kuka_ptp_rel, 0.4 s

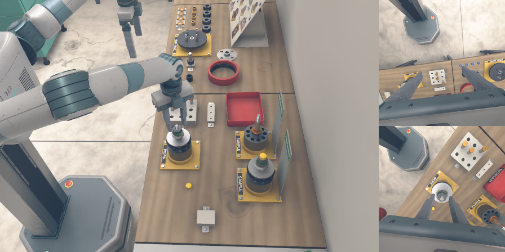R joints 119 7 -128 86 -55 64 120, 638 -14 190, 0 -1 -100, 87 50 0, 46. L joints 111 52 -81 119 -66 105 -109, 475 264 338, 0 0 -100, 0 100 0, 128. Torso joints 728. Base. Camera 783 -798 1094, -8 65 -76, 100 5 -6

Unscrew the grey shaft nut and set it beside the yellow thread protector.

R: PTP_REL {A1 -1.07, A2 -0.05, A3 0.24, A4 0.22, A5 -1.27, A6 -0.44, A7 0.90}
L: PTP_REL {A1 0.01, A2 0.14, A3 0.03, A4 0.07, A5 0.02, A6 0.00, A7 -0.06}
